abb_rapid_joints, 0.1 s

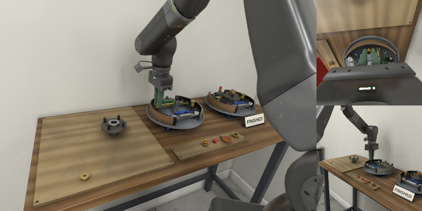R joints -42 46 79 -1 55 -83, 511 311 80, 1 -1 -100, 82 57 0, 13. Torso joints 495. Base. Camera -142 242 386, 90 9 -43, 15 -99 9
MoveAbsJ [-41.6,46.0,78.7,-0.8,55.4,-82.7], vmax, fine, tool0;
g_MoveTo 12.9;
Set_torso [494.8];
Set_base [0.0,0.0,0.0];

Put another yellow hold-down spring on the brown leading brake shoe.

MoveAbsJ [-41.7,46.6,78.8,-0.8,54.7,-82.7], vmax, fine, tool0;
g_MoveTo 0.3;
Set_base [0.1,-0.1,0.0];
